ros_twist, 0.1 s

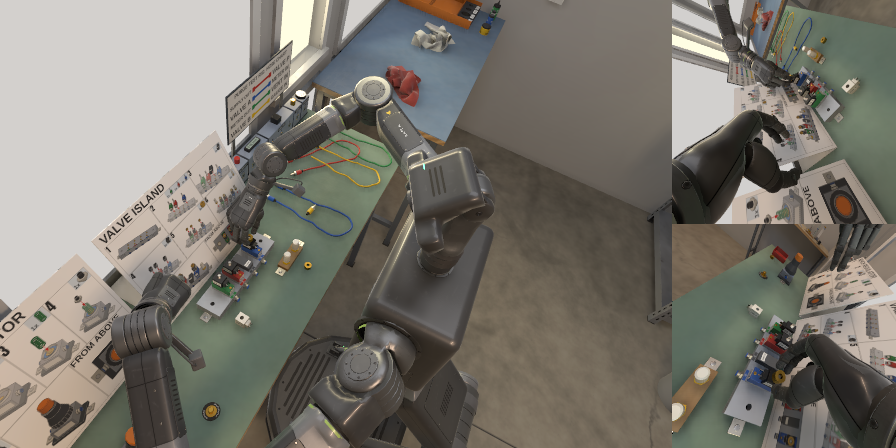R 439 -70 103, -1 -1 -100, 7 100 -1, 23, tips 15 28 125, 24 66 126, 6 65 125, -10 40 66, -21 39 60. L 449 238 219, 46 1 -89, -2 100 0, 50, tips 15 -15 124, 24 -79 126, 6 -79 125, -10 -40 66, -22 -39 59. Base. Camera 92 487 1065, 14 -59 -79, -89 -43 17

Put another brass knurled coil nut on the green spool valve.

right_twist: {linear: {x: 0.001, y: 0.003, z: 0.002}, angular: {x: 0.03, y: -0.01, z: 2.00}}
right_gripper: {position: 0.023}
right_thumb: {thumb_x: 0.000, thumb_y: 0.000, thumb_z: 0.000}
right_index: {index_x: 0.000, index_y: 0.000, index_z: 0.000}
right_middle: {middle_x: 0.000, middle_y: 0.000, middle_z: 0.000}
right_ring: {ring_x: 0.000, ring_y: 0.000, ring_z: 0.000}
right_little: {little_x: 0.000, little_y: 0.000, little_z: 0.000}
left_twist: {linear: {x: 0.000, y: 0.000, z: 0.000}, angular: {x: 0.00, y: 0.00, z: 0.00}}
left_gripper: {position: 0.049}
left_thumb: {thumb_x: 0.000, thumb_y: 0.000, thumb_z: 0.000}
left_index: {index_x: 0.000, index_y: 0.000, index_z: 0.000}
left_middle: {middle_x: 0.000, middle_y: 0.000, middle_z: 0.000}
left_ring: {ring_x: 0.000, ring_y: 0.000, ring_z: 0.000}
left_little: {little_x: 0.000, little_y: 0.000, little_z: 0.000}
cmd_vel: {linear: {x: 0.000, y: 0.000}, angular: {z: 0.00}}
